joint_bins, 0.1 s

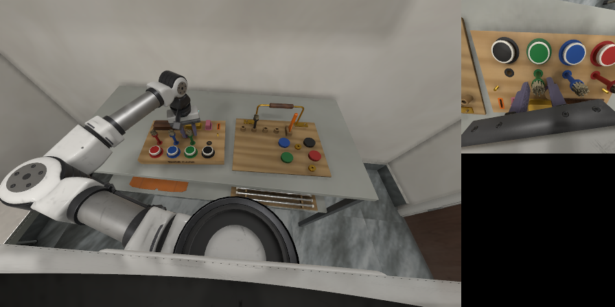R joints -81 94 88 110 86 90 133, 664 208 104, 1 0 -100, -32 95 0, 35. Torso joints 578. Base. Head 4 56. Camera 241 5 597, 56 4 -83, 7 -100 0

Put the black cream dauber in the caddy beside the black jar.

129 133 122 126 121 133 128 81 128 128 128 128 128 128
